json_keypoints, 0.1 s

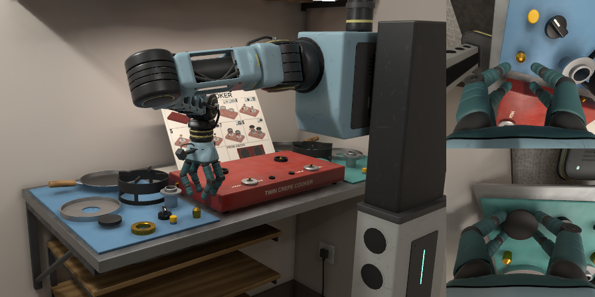R 279 -546 27, 0 0 -100, -2 100 0, 40, tips 19 -28 130, 19 28 131, -19 28 131, -19 -29 131. L 298 274 75, 0 0 -100, 96 27 0, 30, tips 18 23 131, 19 -23 131, -19 -23 131, -19 23 131. Base. Camera -664 938 464, 77 -59 -23, -60 -80 1
{"right": {"points": [279.5, -546.6, 147.2, 279.9, -576.5, 27.1, 278.9, -516.1, 27.3], "thumb": [18.9, -28.3, 130.4], "index": [18.6, 28.3, 130.8], "middle": [-18.6, 28.3, 130.8], "ring": [-18.6, -29.0, 130.8]}, "left": {"points": [297.8, 273.6, 194.6, 321.7, 280.6, 74.6, 273.4, 266.9, 74.7], "thumb": [18.5, 23.4, 131.2], "index": [18.6, -22.9, 131.3], "middle": [-18.6, -23.1, 131.2], "ring": [-18.6, 22.7, 131.2]}, "base": [0.0, 0.0, 0.000]}

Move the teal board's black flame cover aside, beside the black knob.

{"right": {"points": [279.8, -546.7, 145.2, 280.1, -570.0, 25.2, 279.3, -523.1, 25.3], "thumb": [18.9, -29.3, 130.4], "index": [18.6, 27.3, 130.8], "middle": [-18.6, 27.3, 130.8], "ring": [-18.6, -30.0, 130.8]}, "left": {"points": [297.7, 273.7, 194.6, 321.7, 280.8, 74.5, 273.2, 267.0, 74.6], "thumb": [18.5, 22.9, 130.9], "index": [18.6, -23.3, 131.3], "middle": [-18.6, -23.3, 131.5], "ring": [-18.6, 23.1, 131.3]}}
